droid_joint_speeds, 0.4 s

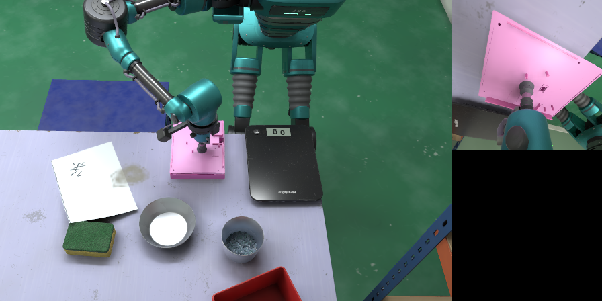R joints 133 62 -110 107 -89 77 -84, 415 -232 773, 0 0 -100, -78 -62 0, 0. Torso joints 296. Camera 1061 -220 1672, -58 4 -81, 1 100 4

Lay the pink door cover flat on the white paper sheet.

[0.12, 0.08, 0.09, -0.03, 0.10, 0.19, -0.11, 1.00, 0.000]
